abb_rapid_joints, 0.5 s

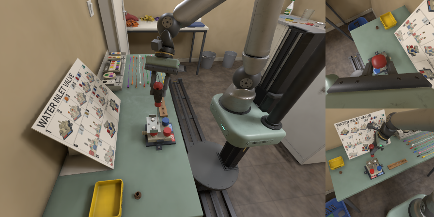R joints 31 3 34 119 36 49 -86, 466 120 1061, 20 48 -85, 92 -39 0, 33. Torso joints 481. Base. Camera 515 555 1379, -11 -73 -67, -99 13 3
MoveAbsJ [31.0,3.2,34.0,119.2,35.6,49.3,-86.0], vmax, fine, tool0;
g_MoveTo 32.8;
Set_torso [480.7];
Set_base [0.0,0.0,0.0];

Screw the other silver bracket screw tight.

MoveAbsJ [29.8,0.2,33.7,121.7,35.7,44.5,-76.8], vmax, fine, tool0;
g_MoveTo 22.8;
